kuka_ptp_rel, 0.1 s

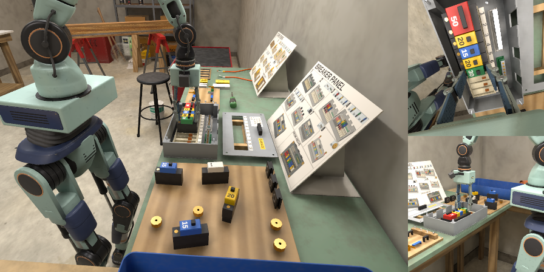R joints -33 27 -5 128 6 25 105, 357 182 83, 0 0 -100, 99 15 0, 54. Torso joints 451. Base. Camera 580 -583 486, -17 83 -53, 98 21 1

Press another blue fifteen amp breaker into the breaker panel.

PTP_REL {A1 1.55, A2 -1.67, A3 -0.29, A4 0.57, A5 -0.21, A6 1.12, A7 -1.64}
GRIP(57.9)
